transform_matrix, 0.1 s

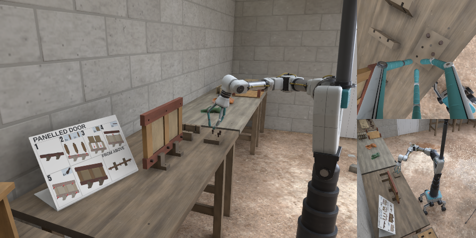R 653 -205 931, 31 6 -95, -93 -18 -32, 26, tips 0 -20 200, 16 10 200, -17 10 199. Base. Camera -79 1221 1439, 55 -79 -28, -82 -57 0
matrix: 0.195 -0.930 0.311 0.653 -0.981 -0.184 0.065 -0.205 -0.003 -0.318 -0.948 0.931; gripper: 0.026; thumb: 0.000 -0.020 0.200; index: 0.016 0.010 0.200; middle: -0.017 0.010 0.199
base: 0.000 0.000 0.000

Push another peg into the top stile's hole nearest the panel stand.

matrix: 0.195 -0.974 0.113 0.645 -0.981 -0.194 0.020 -0.237 0.003 -0.115 -0.993 0.925; thumb: 0.000 -0.019 0.199; index: 0.016 0.010 0.199; middle: -0.016 0.010 0.199
